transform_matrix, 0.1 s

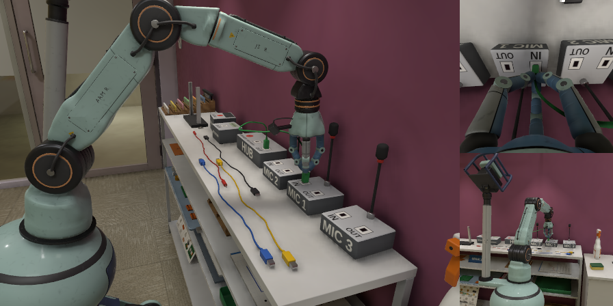R 544 -96 95, 7 0 -100, 51 86 4, 2, tips 0 -11 147, 5 4 147, -9 5 147. Base. Camera 113 -781 424, 29 89 -35, 95 -31 0
matrix: -0.856 0.512 0.070 0.544 0.514 0.858 0.000 -0.096 -0.060 0.036 -0.998 0.095; gripper: 0.002; thumb: 0.000 -0.011 0.147; index: 0.005 0.004 0.147; middle: -0.009 0.005 0.147
base: 0.000 0.000 0.000

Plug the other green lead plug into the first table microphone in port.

matrix: -0.856 0.513 0.067 0.543 0.514 0.858 0.000 -0.097 -0.058 0.035 -0.998 0.081; gripper: 0.000; thumb: 0.000 -0.004 0.144; index: -0.001 0.000 0.143; middle: -0.001 0.001 0.143
